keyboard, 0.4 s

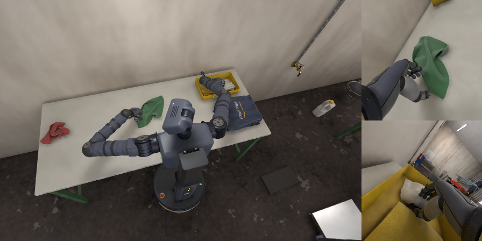R 420 1333 1161, 45 89 12, 85 -46 25, 37, tips 15 21 124, 21 72 126, 4 73 125, -12 73 122, -28 75 110. L -275 1295 763, 0 100 -2, -33 -2 -94, 49, tips 15 -15 124, 21 -79 125, 4 -79 125, -13 -79 122, -28 -81 109. Base. Camera 2170, 4 87 50, 100 -5 0

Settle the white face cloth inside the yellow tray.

R> d8 f5 w2 x1 middle 0 -1 0
